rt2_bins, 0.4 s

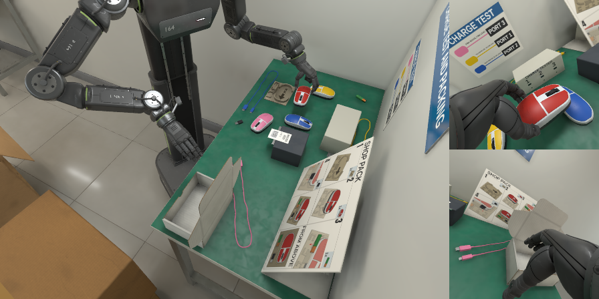R 414 -156 938, 29 25 -92, 95 5 32, 81, tips 13 -10 103, 18 89 104, 3 90 105, -11 90 102, -24 88 86. L 357 399 916, 14 -13 -98, -84 -54 -5, 51, tips 14 -8 105, 20 -73 106, 5 -71 105, -9 -36 47, -18 -35 42. Base. Camera 982 -366 1676, -54 32 -78, 52 85 -1

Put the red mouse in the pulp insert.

0 128 128 128 128 128 128 0 128 128 128 128 128 128 128 128 128 128 128 128 128 128 128 56 141 110 125 134 123 141 128 128 128 128 128 128 128 128 128 128 128 128 128 128 128 128 128 128
